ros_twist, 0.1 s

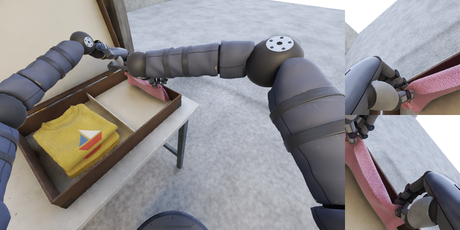R 636 71 107, 19 -9 -98, 97 -16 21, 0, tips 14 41 123, 22 55 126, 6 56 127, -13 49 122, -27 51 109. L 749 211 108, 15 -15 -98, -80 56 -21, 0, tips 23 -41 125, 21 -58 127, 2 -52 125, -12 -47 122, -27 -49 109. Base. Head 0 49. Camera 128 0 486, 66 0 -75, 0 -100 0

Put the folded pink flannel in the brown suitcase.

right_twist: {linear: {x: -0.014, y: 0.007, z: -0.037}, angular: {x: 0.00, y: 0.04, z: -0.04}}
right_gripper: {position: 0.000}
right_thumb: {thumb_x: 0.000, thumb_y: 0.000, thumb_z: 0.000}
right_index: {index_x: 0.000, index_y: 0.000, index_z: 0.000}
right_middle: {middle_x: 0.000, middle_y: 0.000, middle_z: 0.000}
right_ring: {ring_x: 0.000, ring_y: 0.000, ring_z: 0.000}
right_little: {little_x: 0.000, little_y: 0.000, little_z: 0.000}
left_twist: {linear: {x: -0.013, y: 0.014, z: -0.038}, angular: {x: 0.00, y: 0.00, z: 0.00}}
left_gripper: {position: 0.000}
left_thumb: {thumb_x: 0.000, thumb_y: 0.000, thumb_z: 0.000}
left_index: {index_x: 0.000, index_y: 0.000, index_z: 0.000}
left_middle: {middle_x: 0.000, middle_y: 0.000, middle_z: 0.000}
left_ring: {ring_x: 0.000, ring_y: 0.000, ring_z: 0.000}
left_little: {little_x: 0.000, little_y: 0.000, little_z: 0.000}
cmd_vel: {linear: {x: 0.000, y: 0.000}, angular: {z: 0.00}}
head: {pan: 0.00, tilt: 0.00}
